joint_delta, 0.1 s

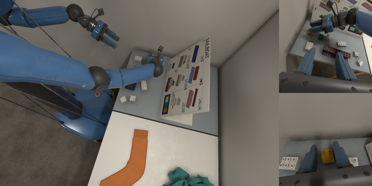R joints -21 28 45 61 -54 93, 582 147 810, 17 82 -54, 98 -20 0, 39. L joints 0 -45 141 25 -44 157, 341 148 950, 77 -30 -56, -29 -95 12, 50. Torso joints 695. Base. Camera 387 -413 1512, 9 40 -91, 99 -11 5

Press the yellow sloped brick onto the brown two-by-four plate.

R500503494503502498500 L501501499502499498500 B500500500
